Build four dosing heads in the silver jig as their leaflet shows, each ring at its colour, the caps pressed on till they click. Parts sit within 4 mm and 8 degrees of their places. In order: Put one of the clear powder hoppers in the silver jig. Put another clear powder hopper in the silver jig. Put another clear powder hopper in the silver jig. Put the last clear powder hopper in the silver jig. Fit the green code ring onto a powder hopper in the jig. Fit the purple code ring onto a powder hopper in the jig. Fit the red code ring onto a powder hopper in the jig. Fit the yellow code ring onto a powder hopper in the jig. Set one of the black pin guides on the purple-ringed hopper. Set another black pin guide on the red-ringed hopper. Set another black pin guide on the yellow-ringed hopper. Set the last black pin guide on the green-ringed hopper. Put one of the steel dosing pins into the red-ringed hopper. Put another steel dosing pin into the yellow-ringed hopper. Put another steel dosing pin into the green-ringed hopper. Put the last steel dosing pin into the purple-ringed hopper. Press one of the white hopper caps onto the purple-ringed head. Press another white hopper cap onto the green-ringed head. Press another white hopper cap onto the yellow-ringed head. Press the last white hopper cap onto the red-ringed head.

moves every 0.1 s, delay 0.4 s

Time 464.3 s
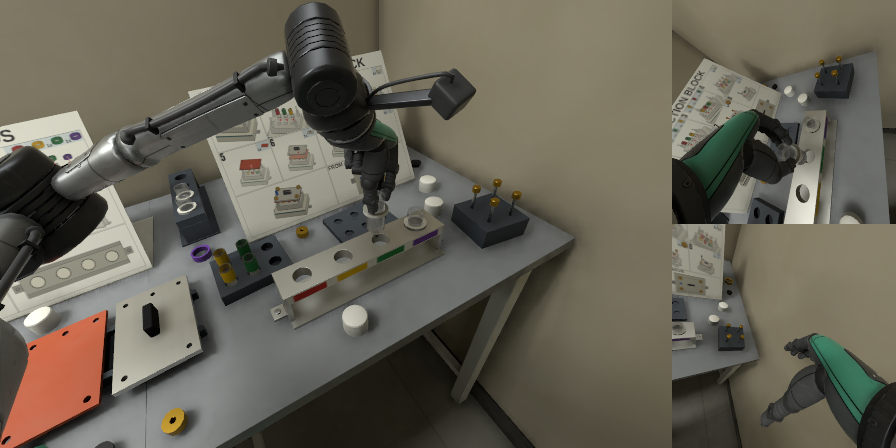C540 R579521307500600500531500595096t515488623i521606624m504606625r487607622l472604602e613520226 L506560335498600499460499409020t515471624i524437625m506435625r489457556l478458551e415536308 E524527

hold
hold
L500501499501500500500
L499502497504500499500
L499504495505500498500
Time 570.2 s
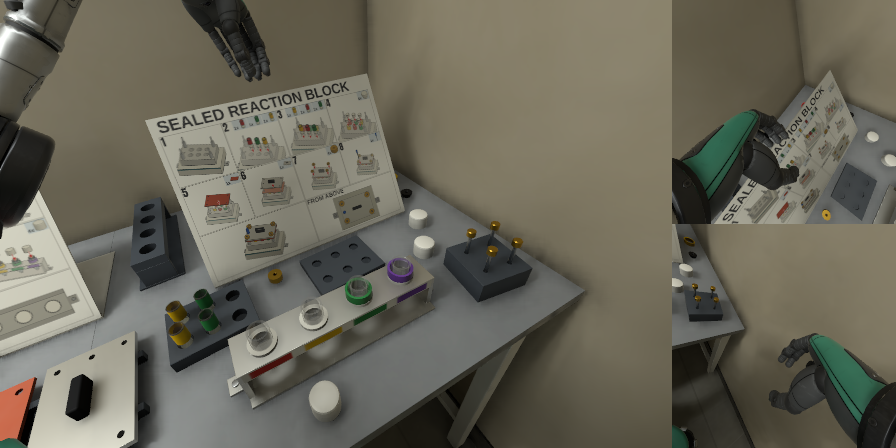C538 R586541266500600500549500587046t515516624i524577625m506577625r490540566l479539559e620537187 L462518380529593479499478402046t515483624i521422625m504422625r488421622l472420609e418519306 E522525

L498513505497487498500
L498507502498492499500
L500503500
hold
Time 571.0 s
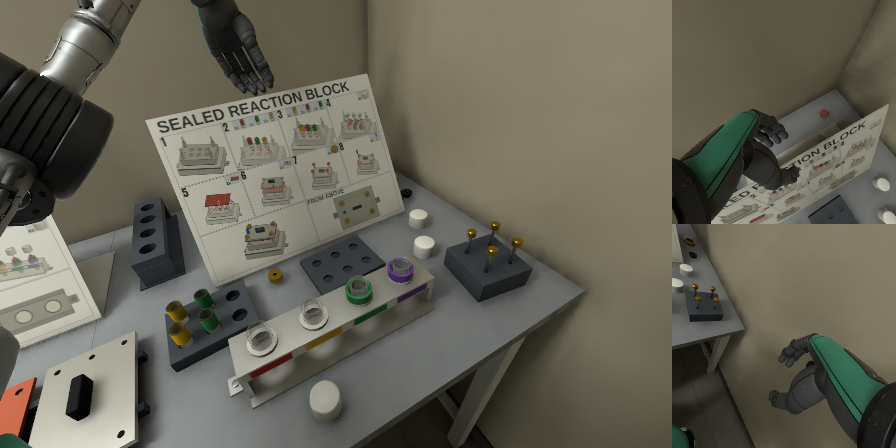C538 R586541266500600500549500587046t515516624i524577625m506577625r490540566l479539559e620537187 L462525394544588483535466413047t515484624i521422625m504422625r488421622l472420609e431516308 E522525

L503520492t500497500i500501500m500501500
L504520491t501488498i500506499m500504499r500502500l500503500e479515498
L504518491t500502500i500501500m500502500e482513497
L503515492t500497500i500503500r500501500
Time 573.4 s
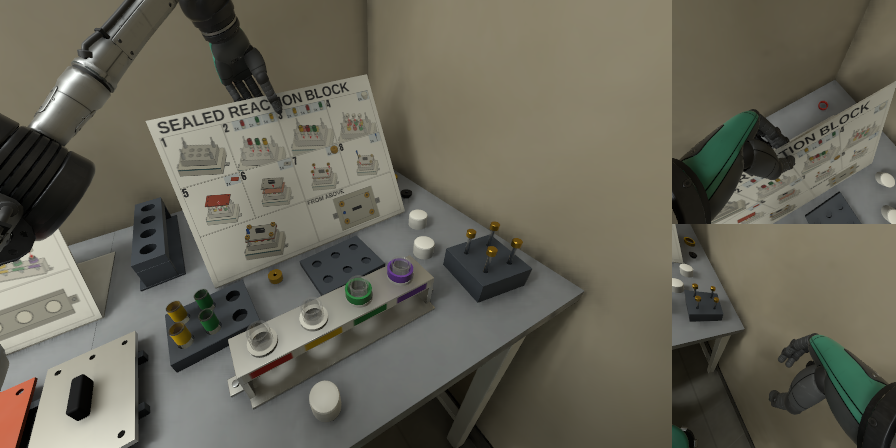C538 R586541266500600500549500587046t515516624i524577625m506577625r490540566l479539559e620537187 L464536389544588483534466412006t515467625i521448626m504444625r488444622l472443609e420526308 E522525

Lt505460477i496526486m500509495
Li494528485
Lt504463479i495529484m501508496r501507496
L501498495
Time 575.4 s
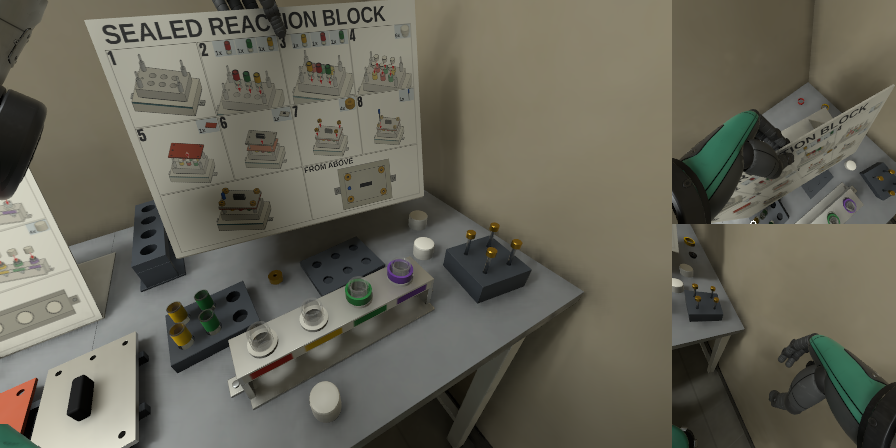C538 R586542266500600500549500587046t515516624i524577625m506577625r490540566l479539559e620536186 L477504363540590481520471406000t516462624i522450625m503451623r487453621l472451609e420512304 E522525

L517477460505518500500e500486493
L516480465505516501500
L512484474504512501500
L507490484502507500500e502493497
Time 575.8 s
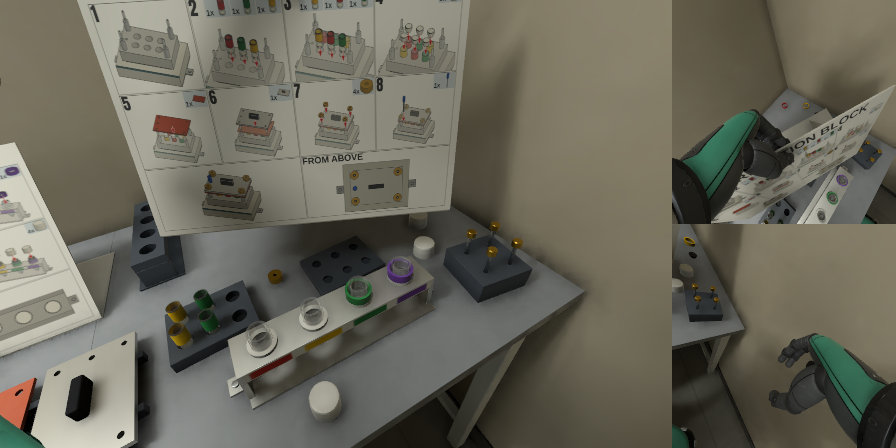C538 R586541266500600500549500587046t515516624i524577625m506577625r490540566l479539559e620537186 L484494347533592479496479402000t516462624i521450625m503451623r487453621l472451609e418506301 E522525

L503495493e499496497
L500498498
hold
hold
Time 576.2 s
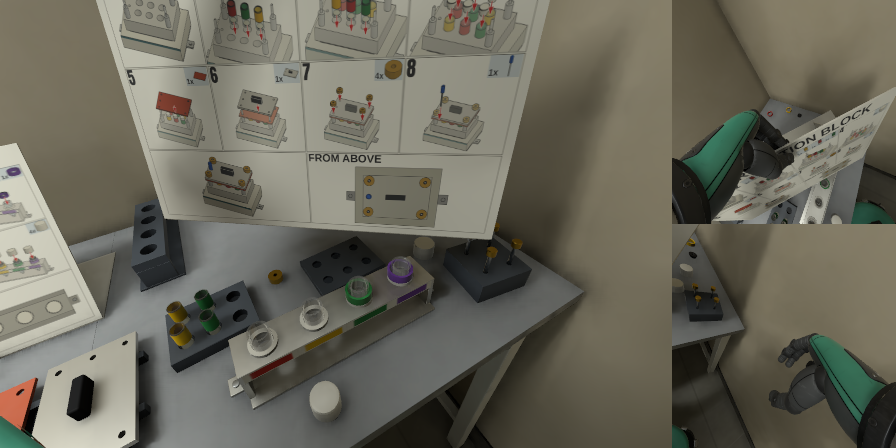C538 R586542266500600500549500587046t515516624i524577625m506577625r490540566l479539559e620537187 L490487334527594479475486404000t515463624i521451625m503451623r488453622l472451609e419502299 E522525

B499500500
B491497500
B476492500
Lt503461478m502508495 B462487500
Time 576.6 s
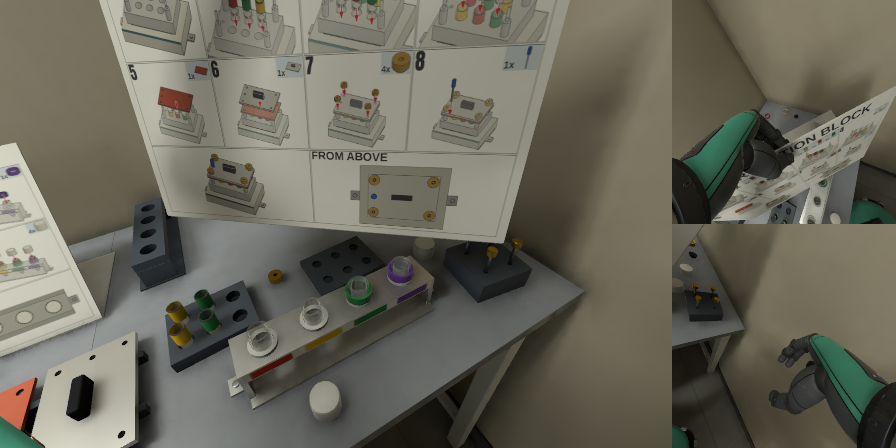C538 R586542266500600500549500587046t515516624i524577625m506577625r490540566l479539559e620536186 L491486332527594479472486405000t515463624i521451625m503451623r488453622l472451609e418500298 E522525

B454485500
B454485500
Lm501507496 B462488500
B478493500
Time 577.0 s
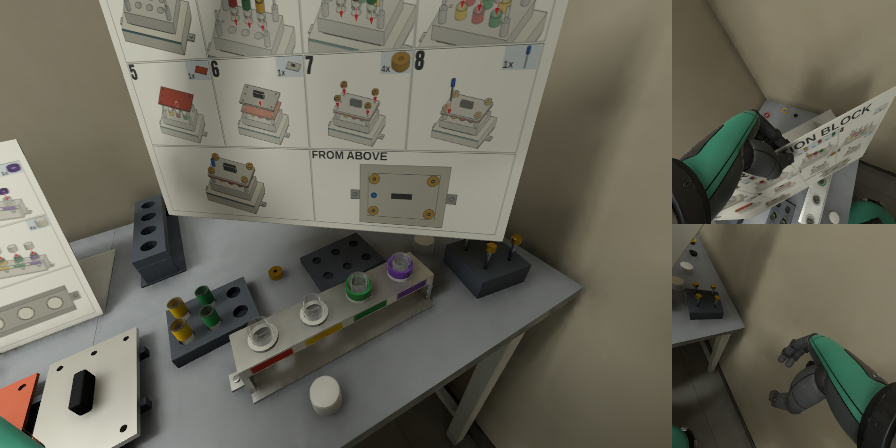C539 R586542266500600499549501587046t515516624i524577625m506577625r490540566l479539559e620536184 L491486332527594478473485405000t515463624i521451625m503451623r488453622l472451609e418500296 E522525

Lm500506497 B492497502
B500499509
B501500520
B500500531
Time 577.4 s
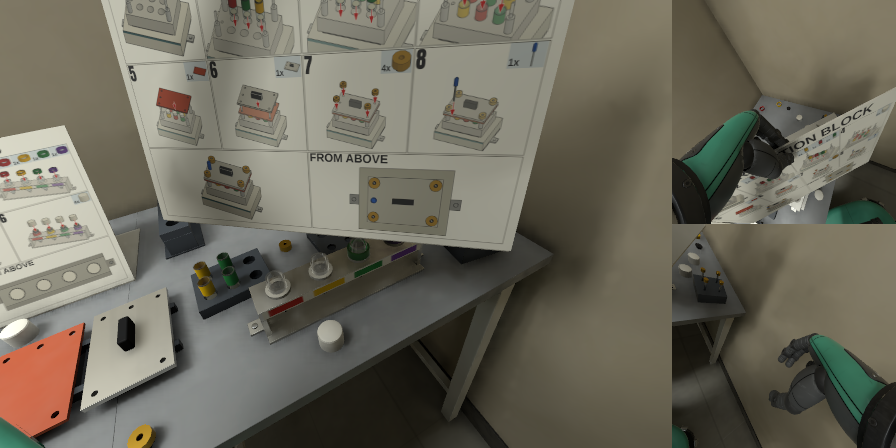C538 R586541266500600501550499587046t515516624i524577625m506577625r490540566l479539559e620537188 L491485332527594479472487405000t515463624i521451625m505451623r488453622l472451609e419501300 E522525

B499500541
B499500551
B500500560
B501500567
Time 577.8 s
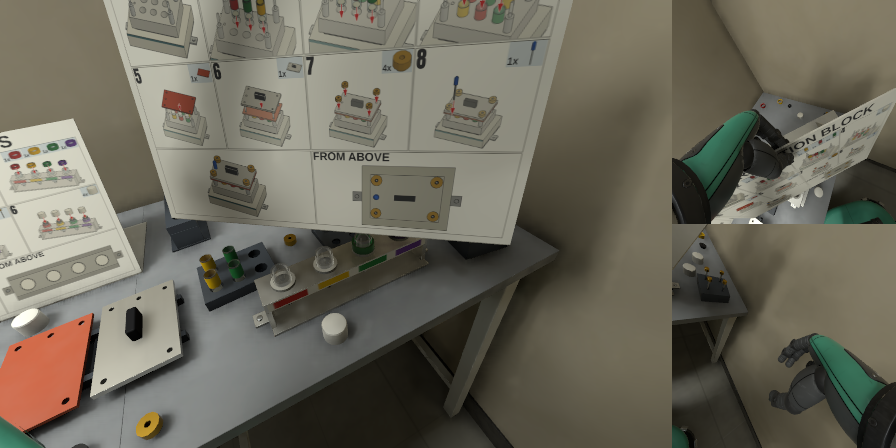C539 R586542266499600500549500587046t515516624i524577625m506577625r490540566l479539559e619536186 L491486332527594478473486405000t515463624i521451625m505451623r487452622l472451609e418500297 E522525

B501500573
B500500579
B500500584
B500500586
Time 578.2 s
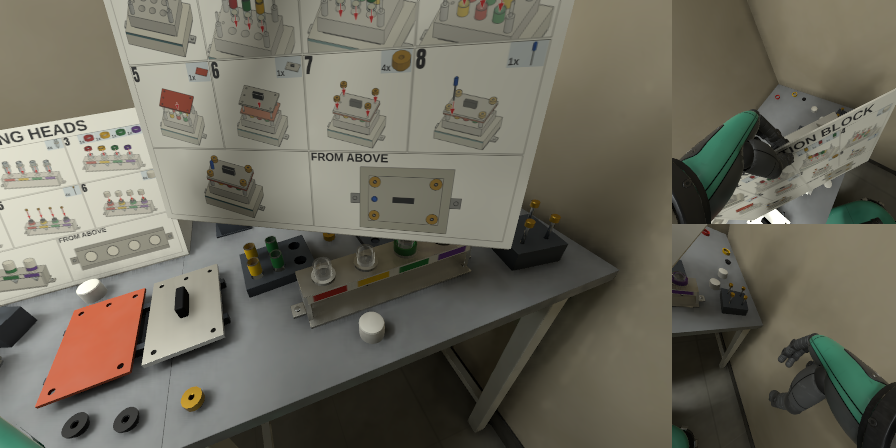C538 R586542266500600500549500587046t515516624i524577625m506577625r490540566l479539559e620537187 L491486332527594479473486405000t515463624i521451625m505451623r487452622l472451609e418501298 E522525

B500500587
B500500587
B500500586
B500500582
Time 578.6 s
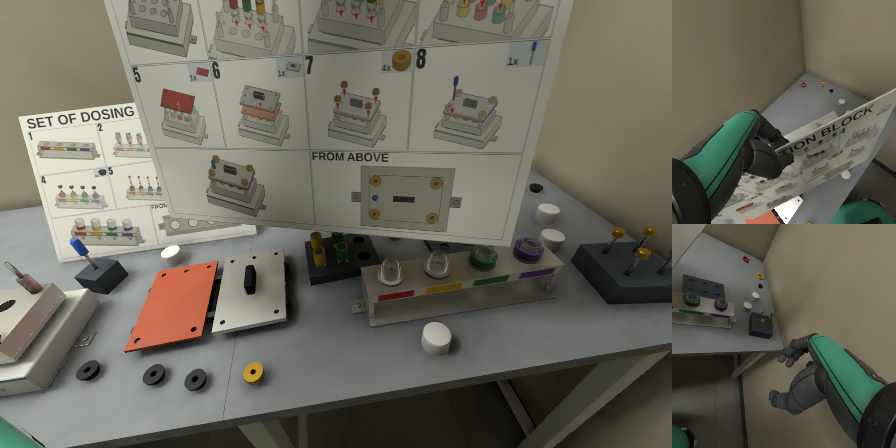C538 R586542266500600500549500587046t515516624i524577625m506577625r490540566l479539559e620537187 L491486332527594478473486405000t515463624i521451625m505451623r487452622l472451609e418500298 E522525

B500500578
B500500573
B500500566
B500500558
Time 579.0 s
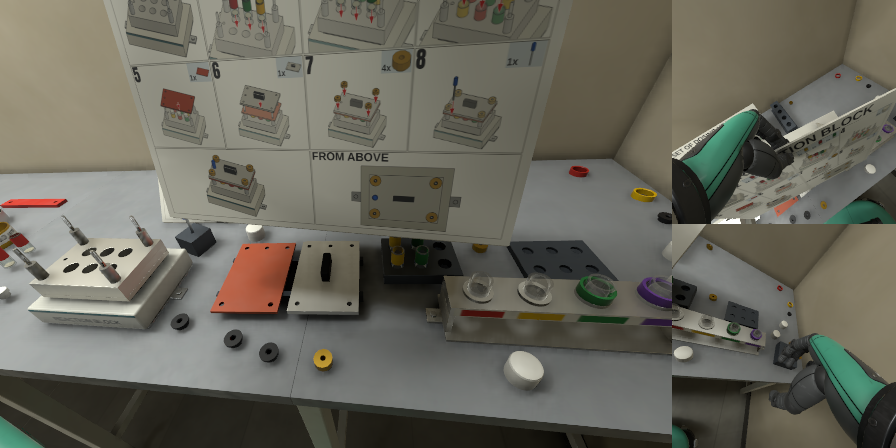C538 R586542266500600500549500587046t515516624i524577625m506577625r490540566l479539559e620536186 L491486332527594478473486405000t515463624i521451625m505451623r487452622l472451609e418500298 E522525

Lt504462479m500507496r501507496 B500500549
B500500540
B500500530
B500500519
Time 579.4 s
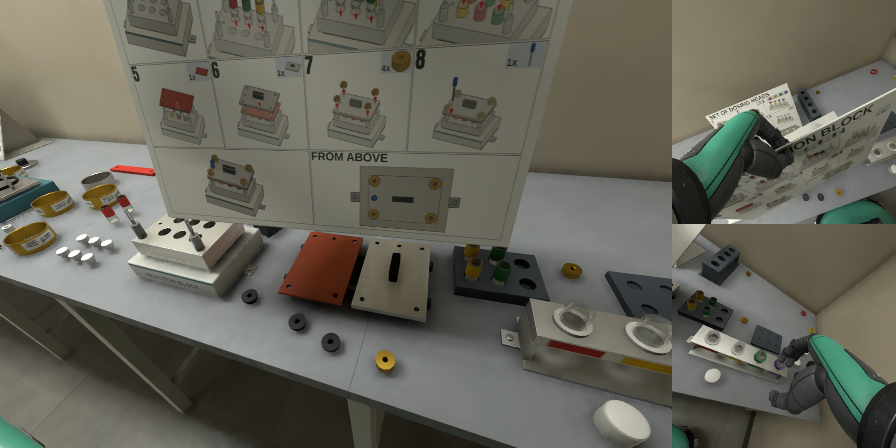C538 R586542266500600500549500587046t515516624i524577625m506577625r490540566l479539559e620537186 L491486332527594478473486405000t515463624i521451625m505451623r487452622l472451609e418501298 E522525

B500500510
B503495511
B509487525
B515479543
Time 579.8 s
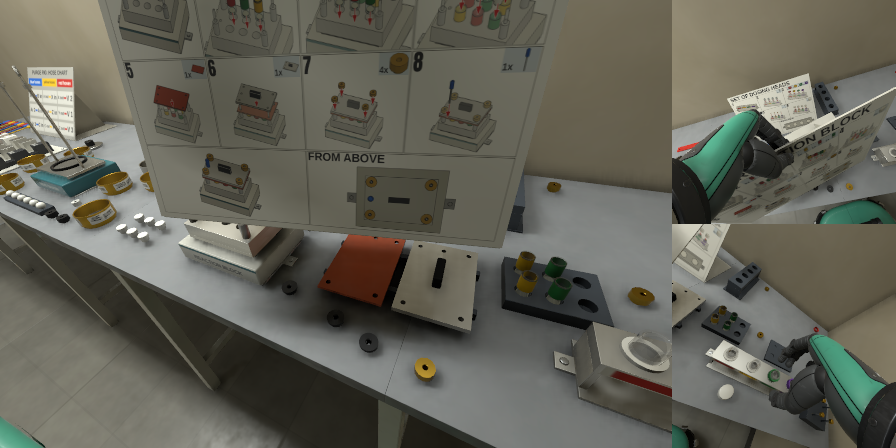C538 R586542266500600500549500587046t515516624i524577625m506577625r490540566l479539559e620537187 L491486332527594478473486405000t515463624i521451625m504451623r486453621l472451609e419501298 E522525

B520473557
B523468565
B524467568
B522470564
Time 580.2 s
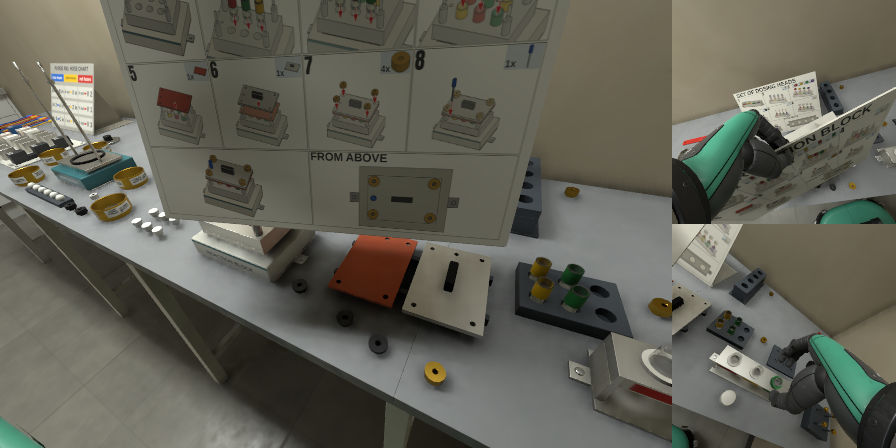C538 R586541266500600501549500587046t515516624i524577625m506577625r490540566l479539559e621537187 L491486332528594479473486405000t515463624i521451625m504451623r486453621l472451609e420501298 E522525

B518475553
B512482537
B506491519
Li497529483
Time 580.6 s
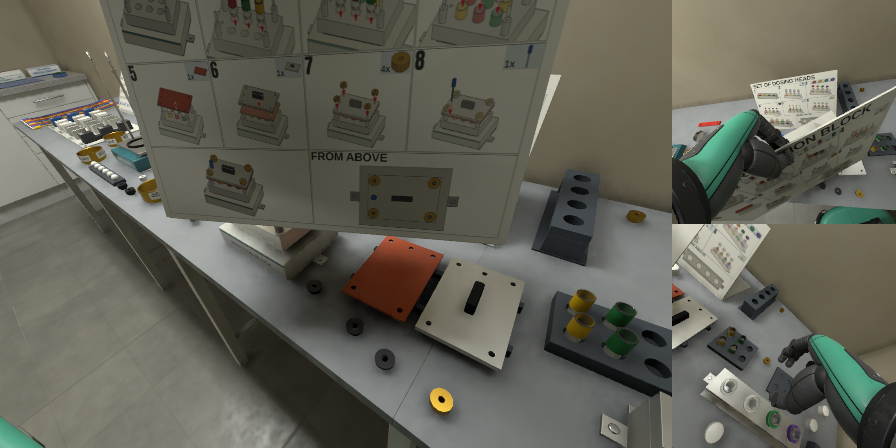C538 R586542266500600500549500587046t515516624i524577625m506577625r490540566l479539559e620536186 L491486332527594478473486405000t515463624i521451625m504451623r486453621l472451609e418500298 E522525

hold
hold
hold
hold
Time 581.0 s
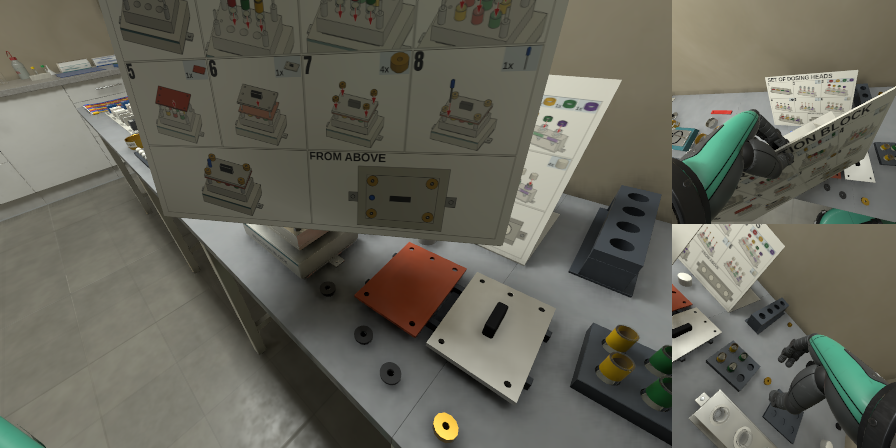C538 R586542266499600500549500587046t515516624i524577625m506577625r490540566l479539559e619536186 L491486332527594478473486405000t515463624i521451625m504451623r486453621l472451609e418500298 E522525

hold
hold
E499500
E487501
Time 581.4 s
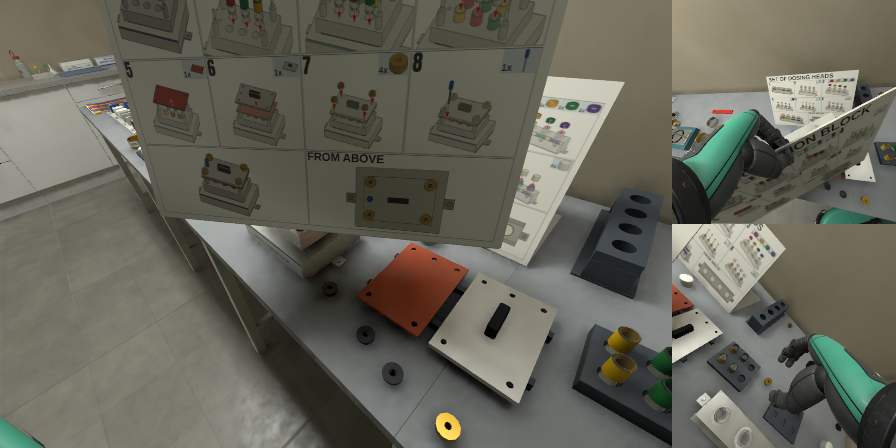C538 R586542266500600500549500587046t515516624i524577625m506577625r490540566l479539559e620537187 L491486332527594479473486405000t515463624i521451625m504451623r486453621l472451609e418501298 E522525

E462504
E429506
E395509
E367511
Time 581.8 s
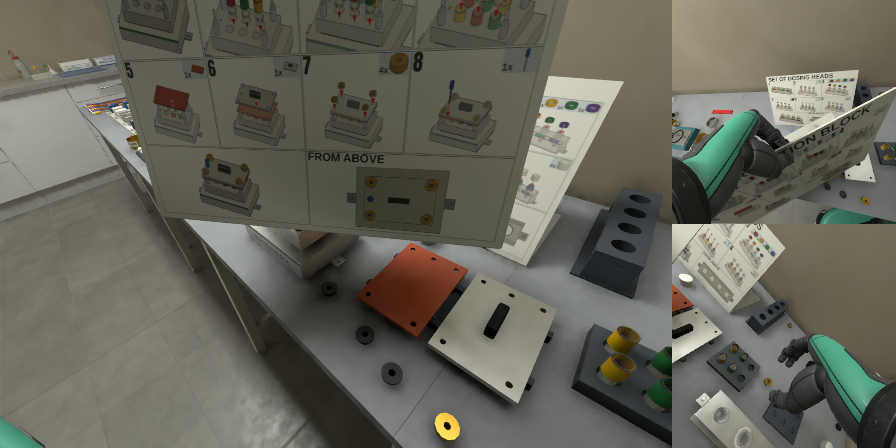C538 R586542266500600500549500587046t515516624i524577625m506577625r490540566l479539559e620536187 L491486332527594479473486405000t515463624i521451625m504451623r486453621l472451609e418501298 E522525

E348513
E340513
E344513
E358512
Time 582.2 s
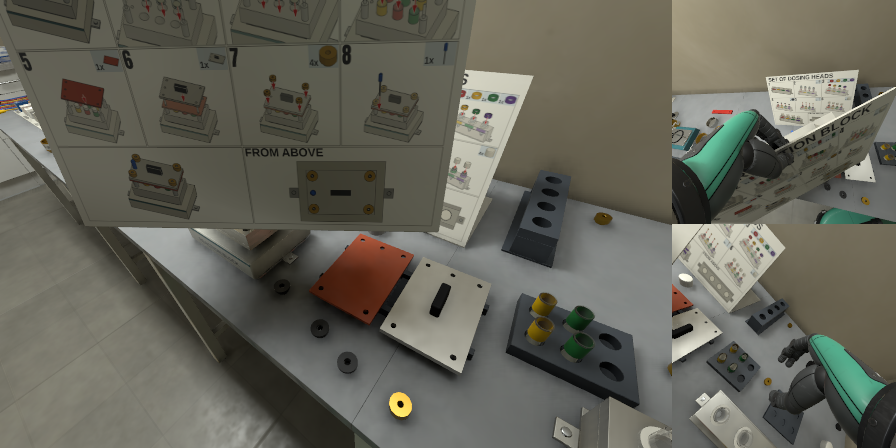C540 R575541284500600500530500595046t515516624i524577625m506577625r490540566l479539559e625536214 L468485328531594485494486401000t515463624i521451625m504451623r486453621l472451609e405500279 E509527

E383510
E417507
hold
hold
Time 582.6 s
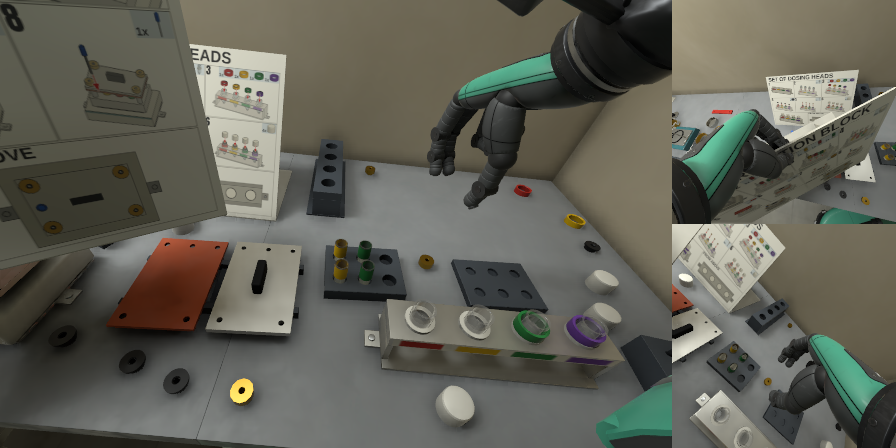C542 R527541318500600500469500595046t515516624i524577625m506577625r490540566l479539559e608535290 L414485292534594506552486416000t515463624i521451625m504451623r486453621l472451609e390499216 E473530

hold
hold
hold
hold
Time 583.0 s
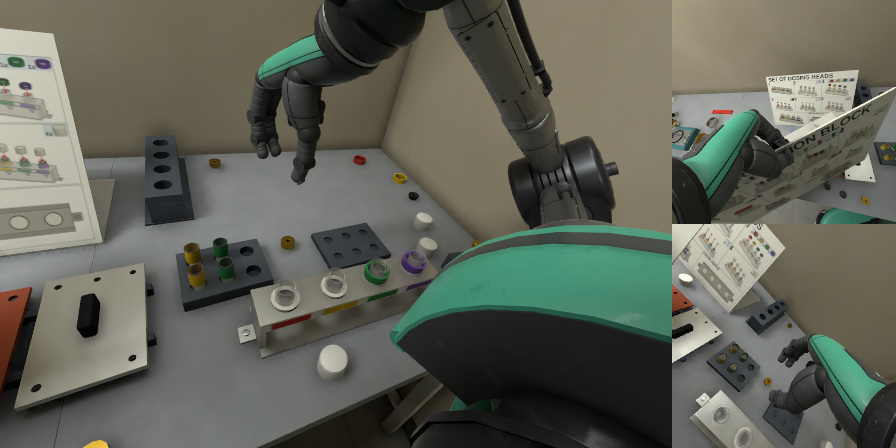C540 R488541322500600500434500575046t515516624i524577625m506577625r490540566l479539559e574536329 L394486253529594519581486443000t515463624i521451625m504451623r486453621l472451609e403500174 E450532

hold
R503502508500502500500t500498500i500502500m500502500
R506506518500503500500
R510510532500505500500m500501500e548454462
R514512542501507500500e542457460
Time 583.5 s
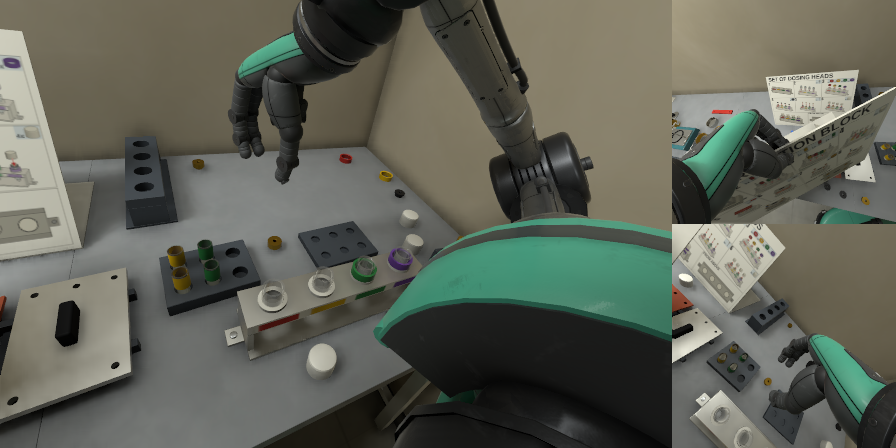C540 R485541322500600500432500573046t515516624i524577625m506577625r490540566l479539559e571536331 L394486251529594520583486445000t515463624i521451625m504451623r486453621l472451609e405500172 E448532

R517515550501508501500e529472467 Lt503462479i497530482m500506497r503507496
R518517553500508501500e518483476
R518517555500508501500
R518518555501508500500 Lr501506497
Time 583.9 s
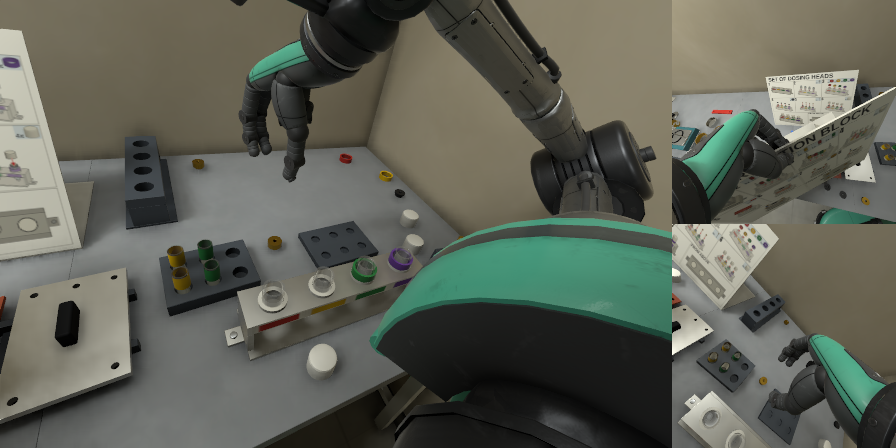C540 R487544329501600499435501576049t515515624i524579625m506579625r490540566l479539559e582527323 L394486251529594520583486445000t515463624i521451625m504451623r486453621l472451609e405500172 E448532

R518517555501509500500
R518518554501509500500
R518518554501508500500
R518519554501508500500
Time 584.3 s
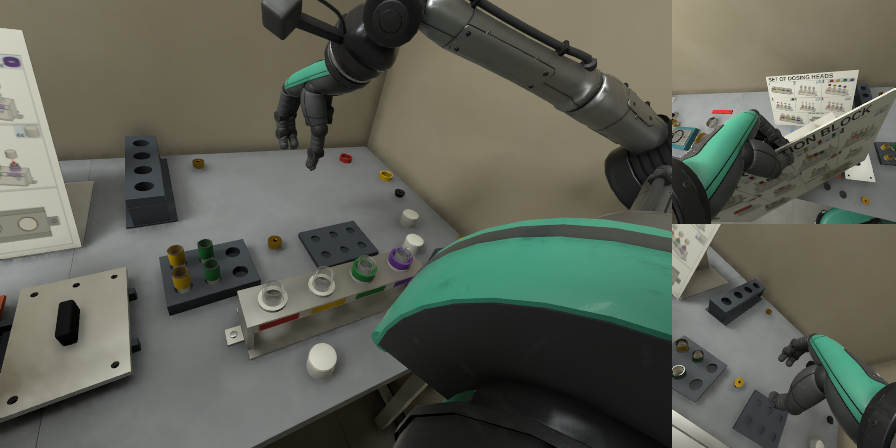C540 R494550349500600499443501582049t515515624i524579625m506579625r490540566l479539559e590518313 L394485251529594520583486445000t515463624i521451625m503451623r488453621l472451609e405500172 E448532

R518518555501508501500
R518518555501508500500
R518518554501508500500
R518519554501508500500
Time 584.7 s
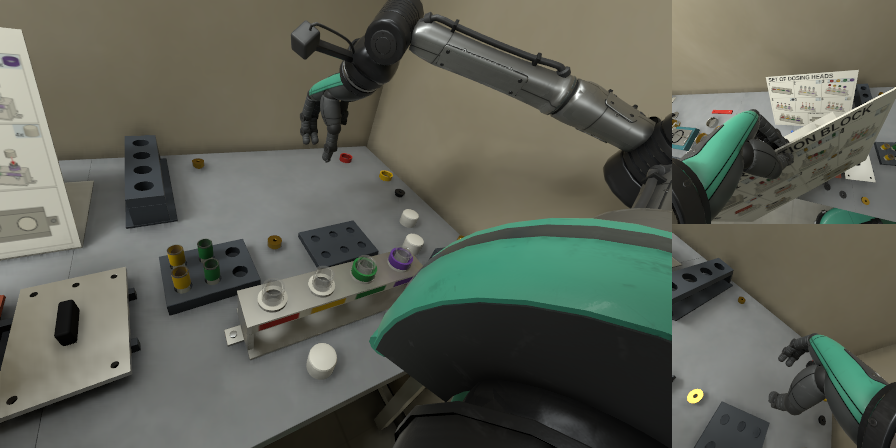C540 R501557371500600499453501588049t515515624i524579625m506579625r490540566l479539559e589518314 L394485251529594520583486445000t515463624i521451625m503451623r487453621l472451609e405500172 E448532

R518519555501508500500
R517519554500509500500
R517520554501509500500
R517522553501508500500
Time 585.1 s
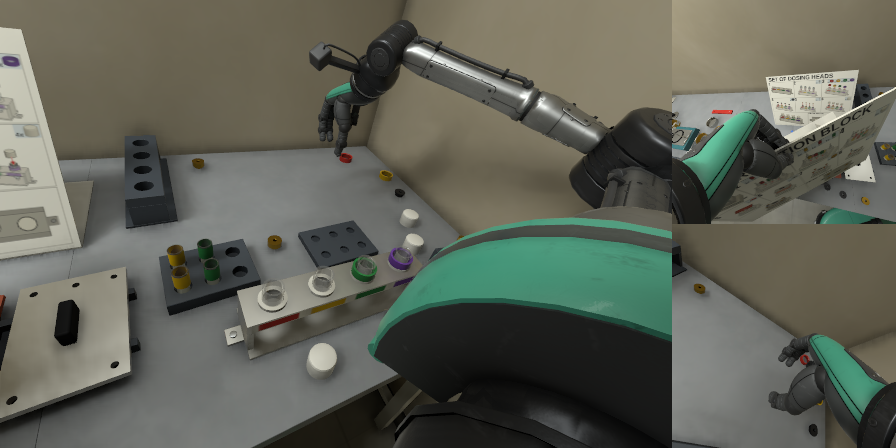C540 R508564393500600499463501593049t515515624i524579625m506579625r490540566l479539559e585523320 L394485251529594520583486445000t515463624i521451625m503451623r487453621l472451609e405500172 E448532

R517524552501508500500
R515526549501508500500e457525518
R512528542501508499500e457516515 Lm502507496r502507496
R509527534501508499500
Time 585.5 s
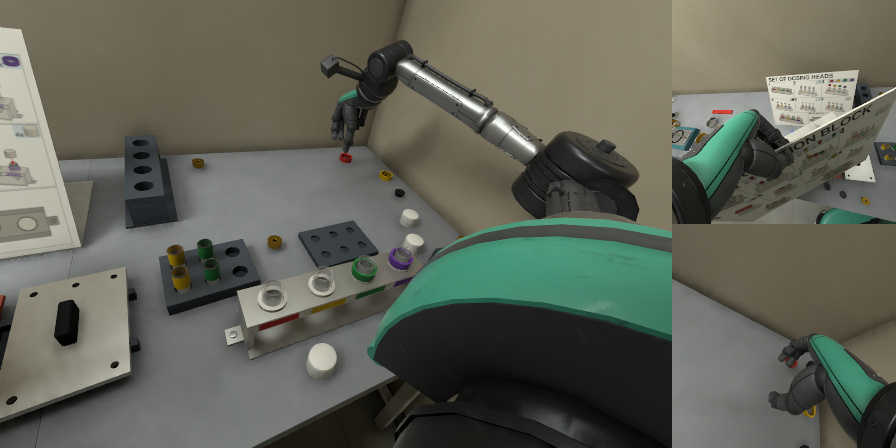C540 R515572415500600499474501596049t515515624i524579625m506579625r490540566l479539559e576535328 L394485251529594520583486445000t515463624i521451625m503451623r487453621l472451609e405500172 E448532

R506523521501507499500
R502517511501505499500 Lm500506497
R500509504
R500503501501501500500
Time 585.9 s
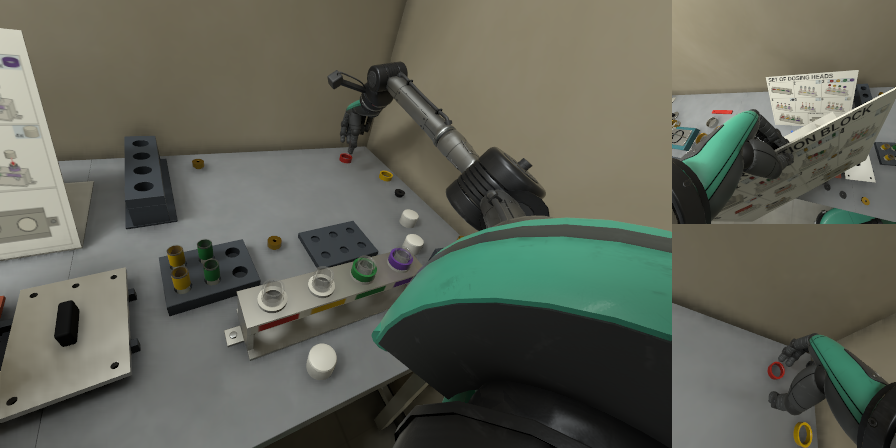C540 R521582434499600499484501599049t515515624i524579625m506579625r490540566l479539559e560546334 L394485251529594520583486445000t515463624i521451625m504451623r487453621l472451609e405500172 E448532

hold
R500500500
hold
hold
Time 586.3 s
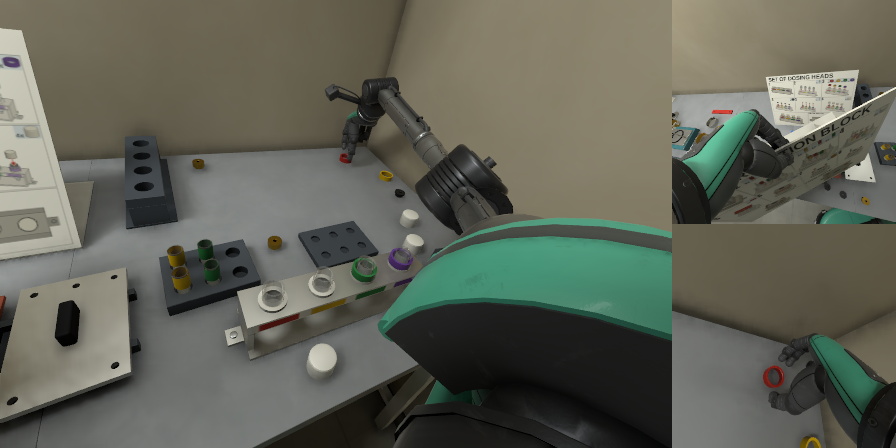C540 R523589441500600499491501600049t515515624i524579625m506579625r490540566l479539559e551548336 L394486251529594520583486445000t515463624i521451625m505451623r487453621l472451609e405500172 E448532

R500500500
R499501501
R499502501
R499504501
R500505501
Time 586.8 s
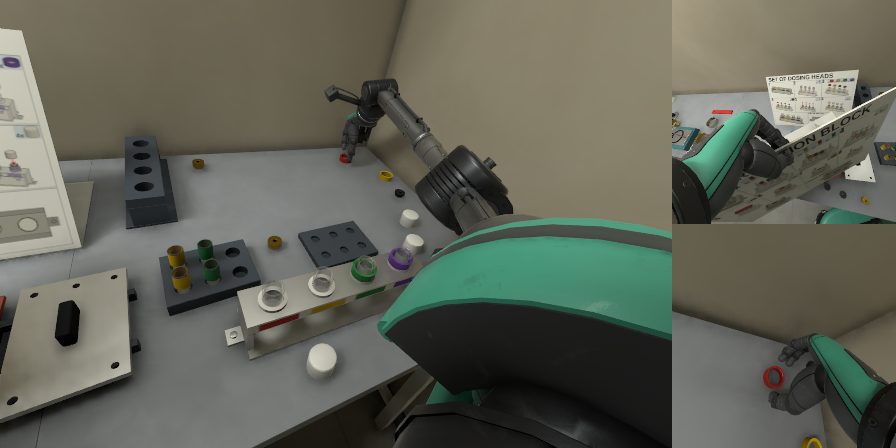C540 R523589441500600500492500600049t515515624i524579625m506579625r490540566l479539559e552548336 L394486251529594520583486445000t515463624i521451625m505451623r487453621l472451609e405500172 E448532

R500506501
R501505500
R501506500
R501505500
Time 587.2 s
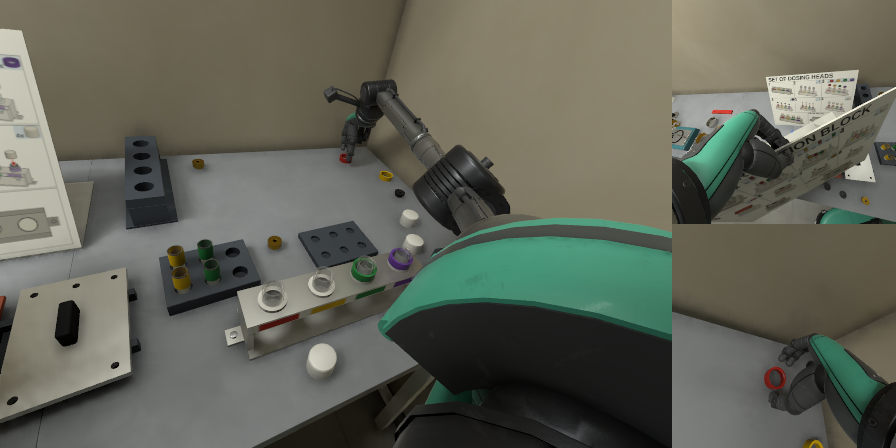C540 R522590441500600500491500600049t515515624i524579625m506579625r490540566l479539559e550548336 L394486251529594520583486445000t515463624i521451625m505451623r487453621l472451609e405500172 E448532

R500504500
R500502499
R500502499
R500503500
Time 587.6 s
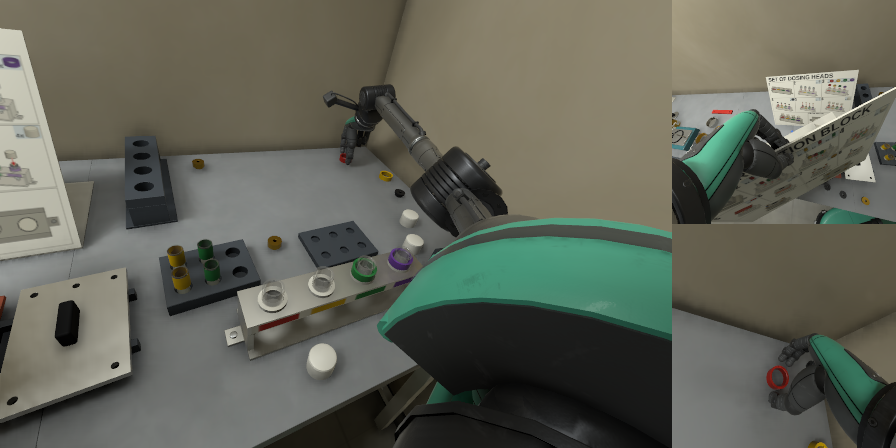C540 R522593441500600500492500600049t515515624i524579625m506579625r490540566l479539559e550549336 L394485251529594520583486445000t515463624i521451625m505451623r487453621l472451609e405500172 E448532

R500504500
R500500500500500500500
hold
hold
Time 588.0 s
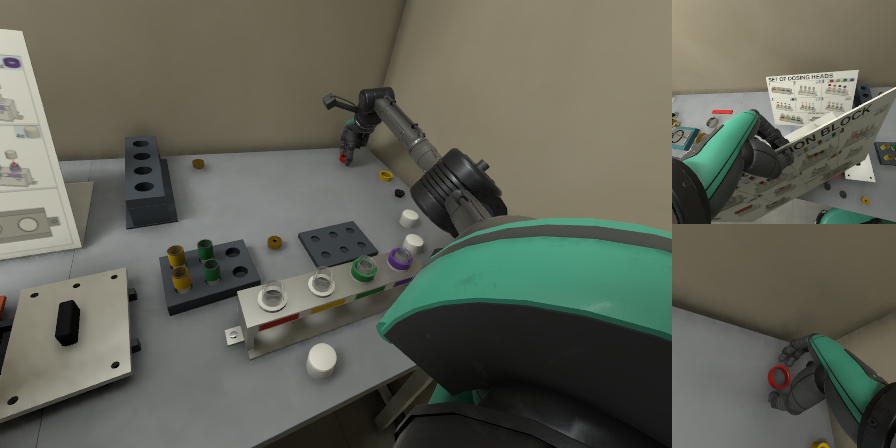C540 R522594442500600500492500600049t515515624i524579625m506579625r490540566l479539559e550549337 L394485251529594520583486445000t515463624i521451625m505451623r487453621l472451609e405500172 E448532

hold
Rm500501501
hold
hold
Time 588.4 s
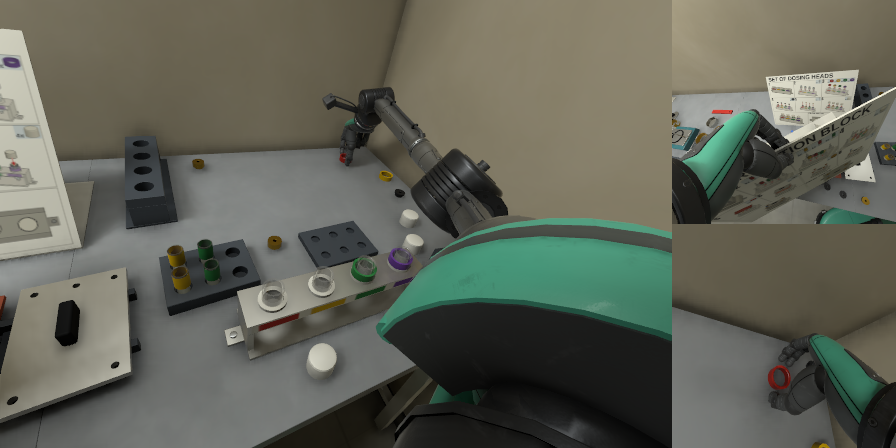C540 R522594442500600501492499600049t515515624i524579625m506578625r490540566l479539559e550549336 L394486251529594520583486445000t515463624i521451625m505451623r487453621l472451609e405500172 E448532

hold
R500500500t500503500i500497500m500497500
R500500500499500500500t500509500i500491500m500491500 Li497531481m500506496
Rt500512500i500488500m500488500
